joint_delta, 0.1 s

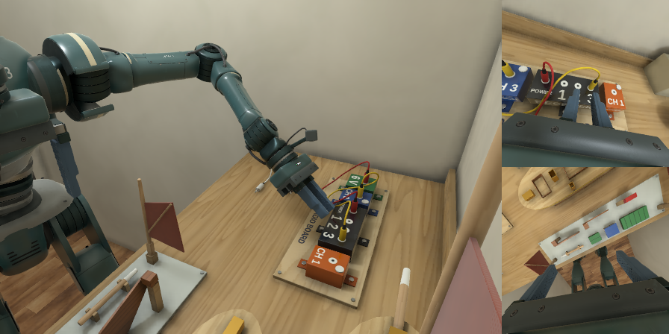R joints 109 18 -82 92 -71 103 -103, 416 -26 292, 0 0 -100, 0 -100 0, 110. L joints 79 83 -99 105 -147 29 -109, 540 450 88, 81 5 -58, 14 -98 12, 22. Torso joints 410. Base. Camera 815 -73 516, -59 64 -49, 74 68 -1

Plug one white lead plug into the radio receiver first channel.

L513565509511720475445510 B500500500
